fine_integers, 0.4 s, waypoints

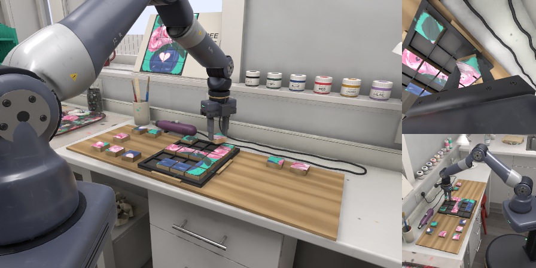R 545 -323 70, 0 -1 -100, 50 -87 1, 44. Base. Camera -275 -266 381, 94 0 -35, 0 -100 1
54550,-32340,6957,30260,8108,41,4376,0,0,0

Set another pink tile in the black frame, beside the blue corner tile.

57649,-26949,6146,27377,15239,4,3407,0,0,1
